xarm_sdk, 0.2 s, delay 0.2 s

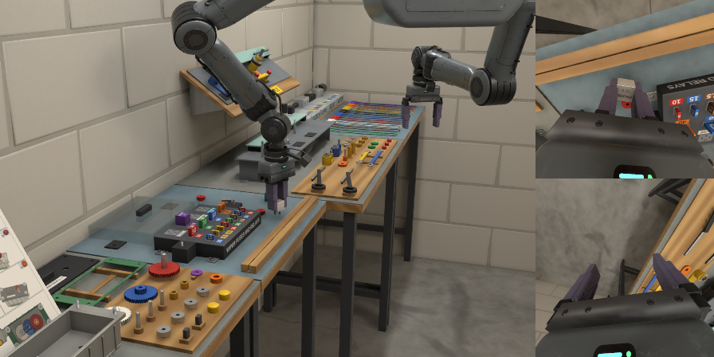R 503 -219 175, 0 0 -100, 0 100 0, 94. L 222 313 39, -1 -1 -100, -56 83 -1, 27. Base. Camera -1393 677 610, 94 -20 -29, -21 -98 0
right.set_servo_cartesian([503.5, -218.6, 175.4, -180.0, 0.0, 180.0])
right.set_gripper_position(850)
left.set_servo_cartesian([222.3, 313.1, 38.9, -179.6, -0.8, -145.6])
left.set_gripper_position(242)
base.move(0.0, 0.0, 0.0)

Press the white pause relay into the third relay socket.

right.set_servo_cartesian([503.9, -217.8, 175.4, -180.0, 0.0, 180.0])
left.set_servo_cartesian([213.7, 363.7, 95.7, -179.6, -0.6, -141.0])
left.set_gripper_position(0)
